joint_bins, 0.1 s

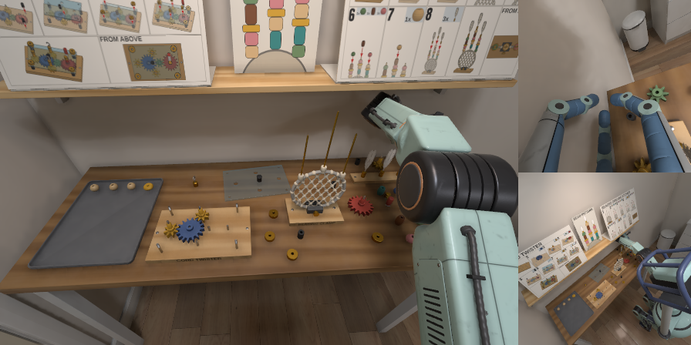R joints 14 41 51 -55 56 -117, 702 -343 101, 25 -79 -57, -52 39 -76, 21, tips 0 -18 146, 16 9 147, -16 9 146. Torso joints 28. Base. Head -3 42. Camera 105 206 518, 74 -4 -67, -5 -100 0

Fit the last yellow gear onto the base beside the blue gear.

127 130 123 135 133 129 38 128 128 128 128 128 128 128 128 128 128 128 128 128 128 128
